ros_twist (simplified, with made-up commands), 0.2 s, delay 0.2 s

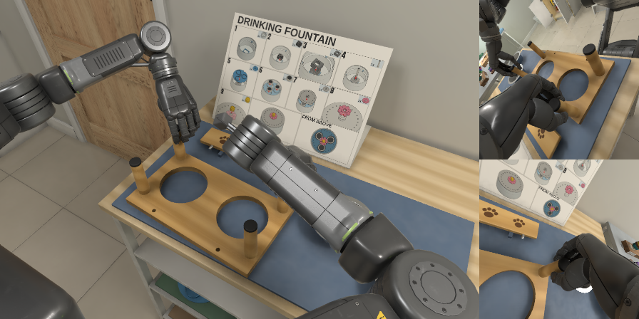R 523 -156 103, 0 0 -100, 94 -34 0, 19, tips 13 30 124, 21 64 125, 4 64 125, -13 60 121, -28 62 109. L 544 142 103, -1 -1 -100, 55 83 -1, 19, tips 15 -30 124, 22 -64 125, 4 -63 124, -13 -59 122, -28 -61 109. Base. Camera 64 -334 681, 59 37 -71, 51 -86 -2

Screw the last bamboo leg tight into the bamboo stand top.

right_twist: {linear: {x: -0.001, y: -0.002, z: -0.003}, angular: {x: 0.00, y: 0.01, z: 1.84}}
right_gripper: {position: 0.023}
right_thumb: {thumb_x: 0.000, thumb_y: -0.018, thumb_z: 0.001}
right_index: {index_x: 0.000, index_y: 0.011, index_z: 0.000}
right_middle: {middle_x: -0.001, middle_y: 0.016, middle_z: 0.002}
right_ring: {ring_x: 0.000, ring_y: 0.009, ring_z: 0.000}
right_little: {little_x: 0.000, little_y: 0.010, little_z: 0.000}
left_twist: {linear: {x: 0.000, y: 0.004, z: 0.003}, angular: {x: 0.06, y: 0.00, z: 1.86}}
left_gripper: {position: 0.022}
left_thumb: {thumb_x: 0.000, thumb_y: 0.011, thumb_z: 0.000}
left_index: {index_x: -0.001, index_y: -0.018, index_z: 0.002}
left_middle: {middle_x: -0.001, middle_y: -0.016, middle_z: 0.002}
left_ring: {ring_x: 0.000, ring_y: -0.010, ring_z: 0.000}
left_little: {little_x: 0.000, little_y: -0.010, little_z: 0.000}
cmd_vel: {linear: {x: 0.000, y: 0.000}, angular: {z: 0.00}}
